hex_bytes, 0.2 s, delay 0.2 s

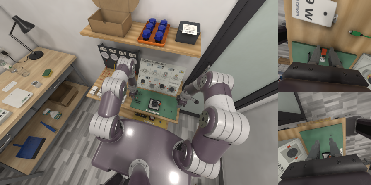R 332 782 349, 0 100 -1, -31 -1 -95, 32. L -56 887 481, 0 100 0, 24 0 97, 29. Base. Camera 1763, 0 86 51, 100 0 0

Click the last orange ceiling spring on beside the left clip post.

800800800800800800A837FE7FC807800800800FED800800800
